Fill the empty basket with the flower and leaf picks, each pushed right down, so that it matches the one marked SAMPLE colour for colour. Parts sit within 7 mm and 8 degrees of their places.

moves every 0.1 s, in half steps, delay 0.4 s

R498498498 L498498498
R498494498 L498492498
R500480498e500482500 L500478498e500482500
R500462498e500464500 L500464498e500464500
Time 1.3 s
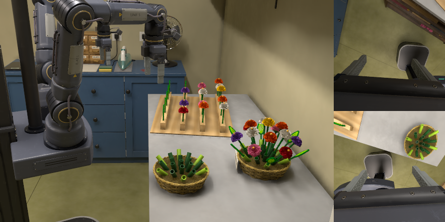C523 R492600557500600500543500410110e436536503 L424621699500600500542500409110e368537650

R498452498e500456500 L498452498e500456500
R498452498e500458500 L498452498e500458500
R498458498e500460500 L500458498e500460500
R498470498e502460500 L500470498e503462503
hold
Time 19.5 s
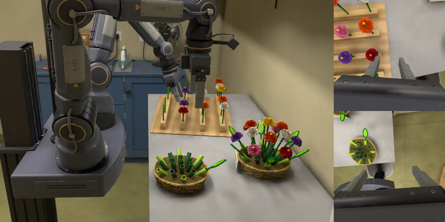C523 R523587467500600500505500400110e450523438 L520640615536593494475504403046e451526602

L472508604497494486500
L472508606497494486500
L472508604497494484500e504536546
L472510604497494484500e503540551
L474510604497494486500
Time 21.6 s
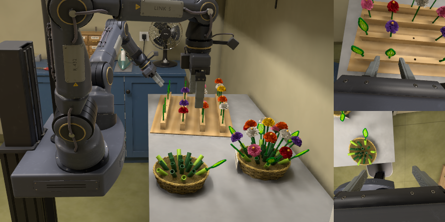C523 R523587467500600500505500400110e450522438 L501653706566574494491500400046e447569644

hold
hold
hold
L509512496
L523528493
L533538491
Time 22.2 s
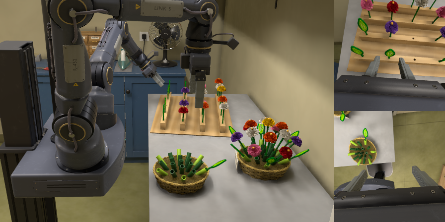C523 R523587467500600500505500400110e450522438 L501653705567574494491500400046e447568644

L533538493
L530532496
L522524497
L512512497
hold
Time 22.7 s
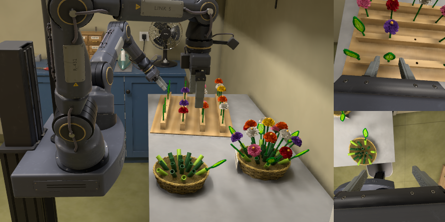C523 R523587467500600500505500400110e450522438 L507659704566574494491500400046e449571645

hold
L497498497500498498460
L497498497500498498460
L498498498500500500460
hold
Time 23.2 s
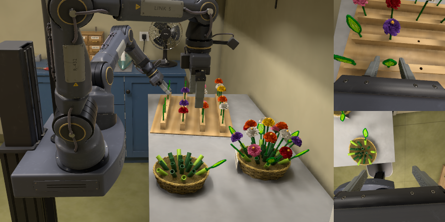C523 R523587467500600500505500400110e450522438 L511664704567574494491500400046e452576646

hold
L498498498502500500466
hold
L498498498500500500500
hold
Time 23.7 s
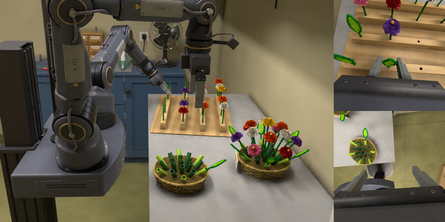C523 R523587467500600500505500400110e450522438 L511664704567574494491500400033e452576646

hold
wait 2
L499476496
L499450496
L498422498
L499408496
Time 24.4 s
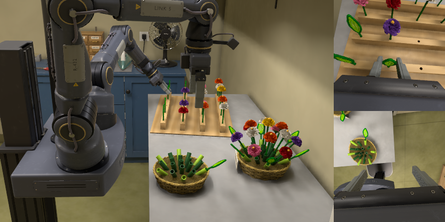C523 R523587467500600500505500400110e450522438 L511664704567574494491500400033e452576646

L503400485498498502500
L509402467499496504500
L520422440497494507500
L529448416496494511500
L534464402497492513500
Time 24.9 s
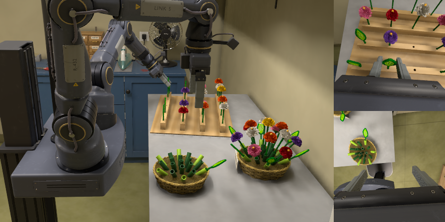C523 R523587467500600500505500400110e450522438 L511647703567574494492500400033e451563641

L533474399497490515500
L533482399497488515500
L535486396495488515500
L535488396495488515500
L534492394495488515500
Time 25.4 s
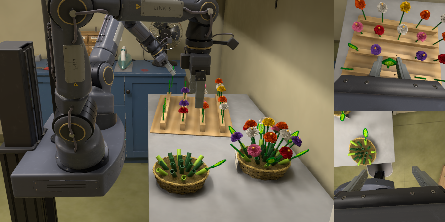C523 R523587467500600500505500400110e451522438 L519631684560580497499497400033e453542624

L532496395497488515500
L535498396497488515500
L535498396495488515500
L533500397495488515500
L530502395495488515500
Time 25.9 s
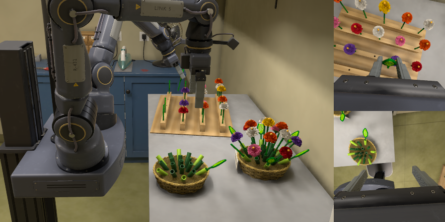C523 R523587467500600500505500400110e450522438 L528629656548588500511494401033e455531610

L530506393495486515500
L530508395495486515500
L530508395495488515500e545500451
L528508396495488515500e548502448
L529510391495488515500
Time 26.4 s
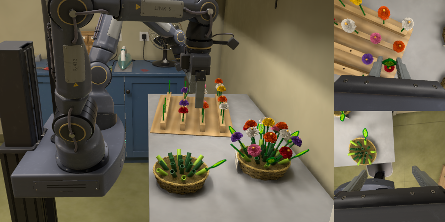C523 R523587467500600500505500400110e450522438 L537629630536593502522494403033e459528601

L528512394497488515500
L526514396497488515500
L525516392495486515500
L523520392495486515500
L522520395495488513500
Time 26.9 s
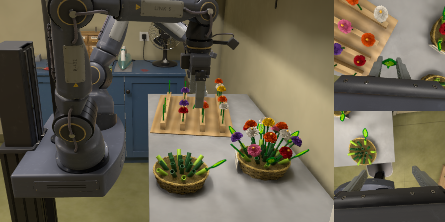C523 R523587467500600500505500400110e450522438 L546632599520598502535494407033e474528586

L520522395495488513500
L516526394495488513500
L511530393497490513500
L504532397498492509500
L497536400497494507500
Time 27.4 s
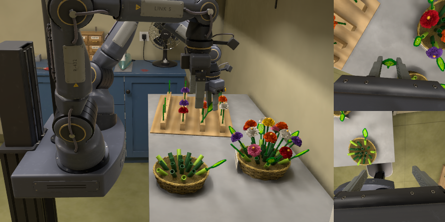C523 R523587467500600500505500400110e450522438 L553638570506600500547497412033e487534571

L488534429
L483530452
L487516476
hold
hold
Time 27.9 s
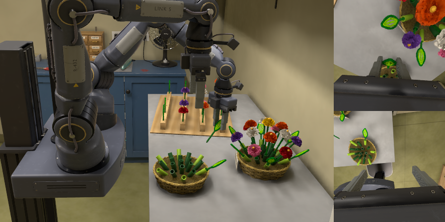C523 R523587466500600500505500400110e450522438 L555647542496600498554500416033e495542556

hold
hold
hold
L498500502
L499500504
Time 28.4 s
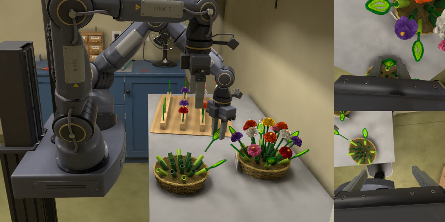C523 R523587466500600500505500400110e450522438 L553650538496600497554500416033e495543554

hold
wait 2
L490506494
L483514489498500502500
L479520488
L477522489
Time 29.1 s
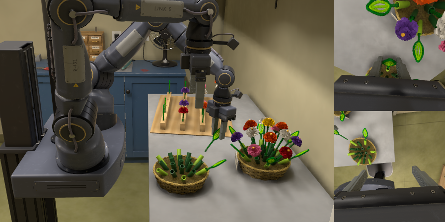C523 R523587466500600500505500400110e450522438 L554650538496600497554500416033e496543555

L477524487
L477524487
L479520488
L482516492
hold
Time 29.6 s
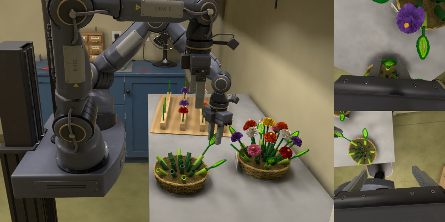C523 R523587466500600500505500400110e450522438 L549656535495600497554500416033e496544552

L491506496
hold
hold
L496508501494500510500
L501510504487500517510
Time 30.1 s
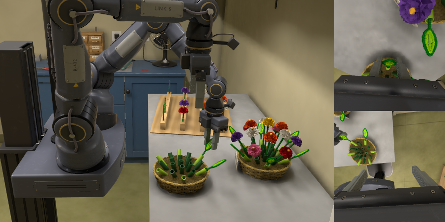C523 R523587467500600500505500400110e450522438 L546658533496600497554500416033e496544551

L501510504491500514500
hold
hold
hold
hold
L503476503
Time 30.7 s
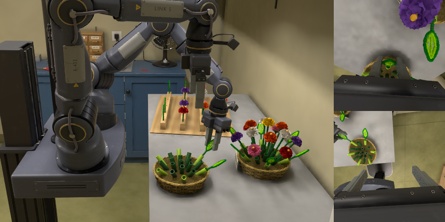C523 R523587466500600500505500400110e450522438 L547660534488599492554500416043e500548555

L504452509
L502436528500498500500
L495436552500498500480
L487452581502496500500
L481474598505492497500
L477482609507490496500
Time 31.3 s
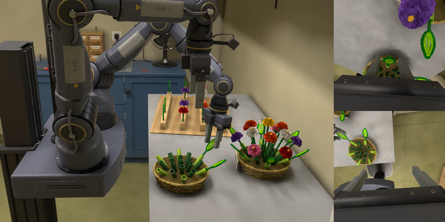C523 R523587466500600500505500400110e450522438 L548654535488599492554500416043e497544557

L477486611509486496500
L477490609511484494500
L475492610513484493500
L475494608513484493500
L475496610513484493500
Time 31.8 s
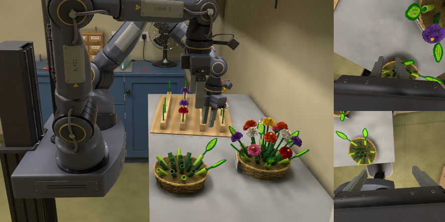C523 R523587466500600500505500400110e450522438 L544644556490599494559501419023e490536567

L477496608513484493500
L475496610513482493500
L475496610511482494500
L475498610511484494500
L475500612513484493500
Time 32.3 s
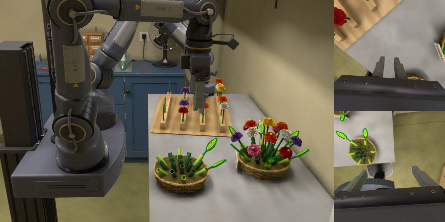C523 R523587467500600500505500400110e450522438 L538643586496600504570505429023e482532576

L476500606513484493500
L475500608513482493500
L475500610513482493500
L475500610513482493500
L475502610513484493500
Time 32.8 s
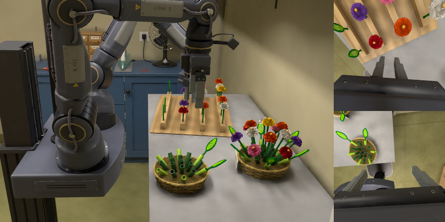C523 R523587467500600500505500400110e450522438 L531643619502599515582508443023e478531586

L475504610513484493500
L475502610513484493500
L475502610512482491500
L475504608512482491500
L475506608513484493500
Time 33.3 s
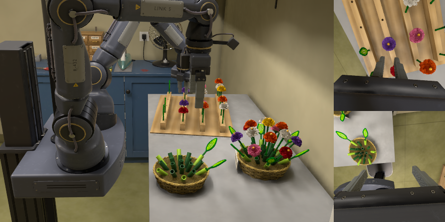C523 R523587467500600500505500400110e450522438 L525643645504597526590508457023e479534592

L475506610513484493500
L476506606513484493500
L477508608513482493500
L476510606511484494500
L476512606511488494500
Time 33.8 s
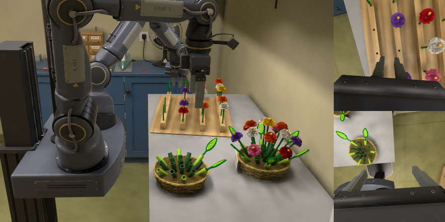C523 R523587467500600500505500400110e450522438 L518645679505592538596505474023e482543606

L476514606509490494500
L480516596505492495500
L486518577503496497500
L491520553
L495512526
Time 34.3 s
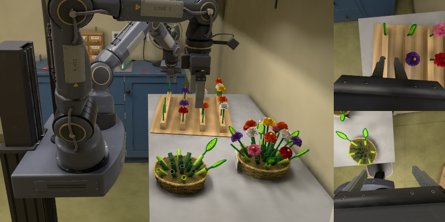C523 R523587467500600500505500400110e450522438 L512648708504588548599502488023e483557621

hold
hold
hold
L498498498
hold
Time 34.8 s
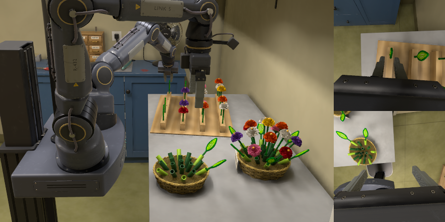C523 R523587467500600500505500400110e450522438 L509653724504587549600500491023e482567629

hold
L499496496
hold
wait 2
L504514507
L508530519502500498500
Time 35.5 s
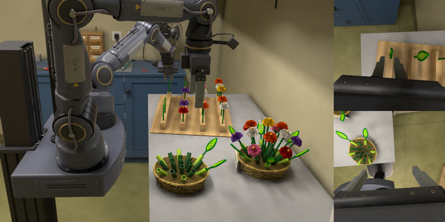C523 R523587467500600500505500400110e450522438 L509653723504587549600500491023e482567629

L506546527
L504546528
L501540522
L500528516
L500514508
L498504500
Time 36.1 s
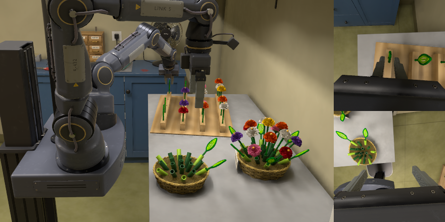C523 R523587467500600500505500400110e450522438 L511660728505587550600500491023e482577633

hold
L498496498500500500478
L500496498
hold
hold
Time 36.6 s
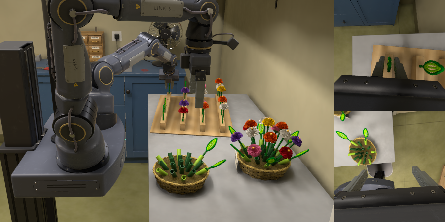C523 R523587467500600500505500400110e450522438 L511666731505587550600500491023e482583635

hold
hold
hold
hold
hold
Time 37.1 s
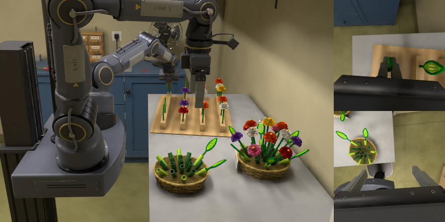C523 R523587467500600500505500400110e450522438 L511666731505587550600500491006e482583635

Le493500506
Le484498512
Le482496510
L498492498
L498472498e488484503
L499450496
L499424494
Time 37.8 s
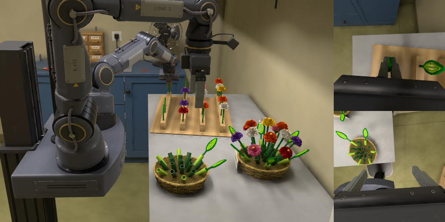C523 R523587467500600500505500400110e450523438 L511666731505587550600500491006e479582637

L499412486
L495412458500502502500
L493420430503506503500
L492436410503508503500
L492452399503510505500
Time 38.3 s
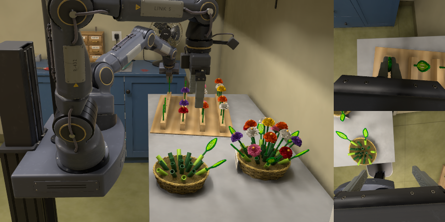C523 R523587467500600500505500400110e450523438 L511652730505586550600499491006e477572635

L493462395506512507500
L495468393508514507500
L496474390508516507500
L495478393508516508500
L497480392508518508500
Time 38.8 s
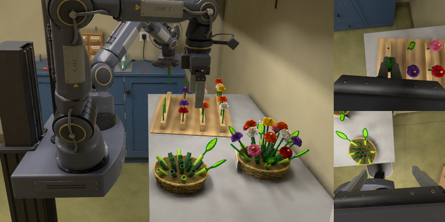C523 R523587467500600500505500400110e450523438 L510637710506585552599503484006e475550621

L497482392508518508500
L496484390508518508500
L498486390508518508500
L498488390508518508500e491474414
L498490390508518510500e492478410
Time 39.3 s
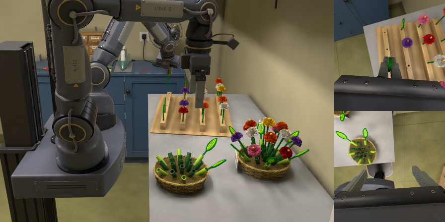C523 R523587467500600500505500400110e450523438 L509630678509581558594512468006e471530595

L497490392510516510500e494486405
L498492390510518508500e490492398
L499492394508518508500
L500494389508518508500
L500496389508518508500
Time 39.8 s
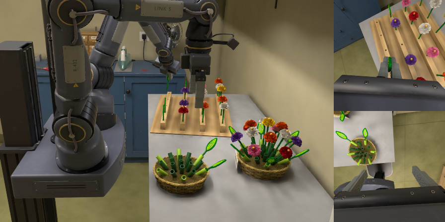C523 R523587467500600500505500400110e450523438 L509627647513577562586523454006e468524571

L501498393508518508500
L501498393508518508500
L502500389508518508500
L503500391508518507500e460504456
L503502391508518508500e463504463
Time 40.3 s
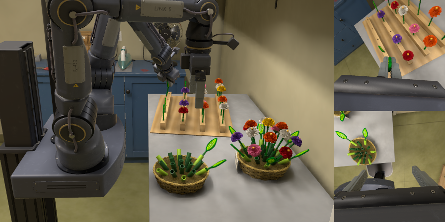C523 R523587466500600500505500400110e450523438 L510626618519574565575533442006e460523547

L505504390508518508500e468508466
L505504390508518508500
L507504390506518509500
L506506388506518509500
L507508390508518508500
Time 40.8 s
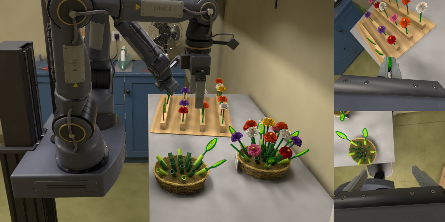C523 R523587466500600500505500400110e450523438 L511627588525569568561543434006e449525534

L507508390508518508500
L509508390506518509500
L509508392506518507500
L509510390506518507500
L509512392508518508500
